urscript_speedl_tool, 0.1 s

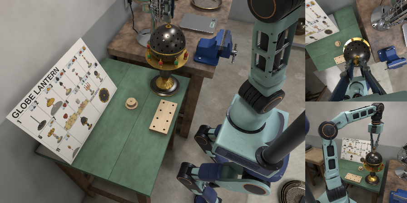R 57 407 715, 0 100 -1, 43 1 90, 20. Camera 799, 0 79 61, 100 0 0

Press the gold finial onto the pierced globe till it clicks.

speedl(in_tool([0.001, 0.010, 0.004, 0.01, 0.04, 0.00]), a=5)
rq_move(232)
